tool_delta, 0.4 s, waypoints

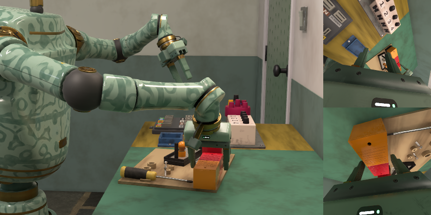R 124 363 1221, 10 90 42, -97 0 23, 75. L 76 196 1674, 41 87 -27, 48 -46 -75, 50. Base. Camera 414, 0 17 98, 100 0 0

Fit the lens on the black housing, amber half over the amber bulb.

R500500500500500500477 L500500500 B500500500
